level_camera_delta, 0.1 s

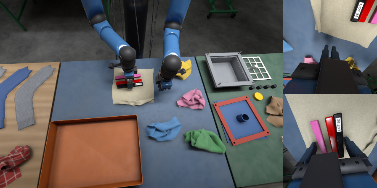R -36 681 379, 0 100 0, 15 0 -99, 94. L 147 643 311, 0 100 0, -13 0 99, 13. Base. Camera 704, 5 92 39, 100 -6 0

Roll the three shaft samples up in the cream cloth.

R500506500 L500500500 B500500500
